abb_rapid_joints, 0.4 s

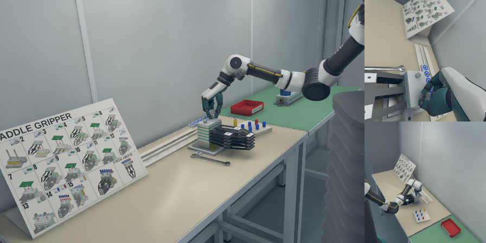R joints 20 34 90 47 -77 -22, 521 -389 979, -1 0 -100, 92 40 -1, 1, tips 14 35 124, 16 57 125, 7 44 69, -10 40 61, -21 40 55. Torso joints 463. Base. Camera 383 853 1394, 20 -92 -33, -98 -19 -7
MoveAbsJ [20.4,33.6,90.4,47.5,-76.9,-22.3], vmax, fine, tool0;
g_MoveTo 1.2;
Set_thumb [13.7,34.7,124.2];
Set_index [15.9,57.5,125.3];
Set_middle [6.7,44.2,69.3];
Set_ring [-9.7,40.3,61.1];
Set_little [-20.5,39.8,54.9];
Set_torso [462.9];
Set_base [0.0,0.0,0.0];

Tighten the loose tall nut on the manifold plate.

MoveAbsJ [18.4,18.8,94.7,1.6,-80.6,27.6], vmax, fine, tool0;
g_MoveTo 0.0;
Set_thumb [17.4,47.7,120.2];
Set_index [18.2,43.5,120.3];
Set_middle [6.7,44.3,65.4];
Set_ring [-9.7,41.3,57.5];
Set_little [-20.6,39.7,52.4];
Set_base [-0.1,0.0,0.0];
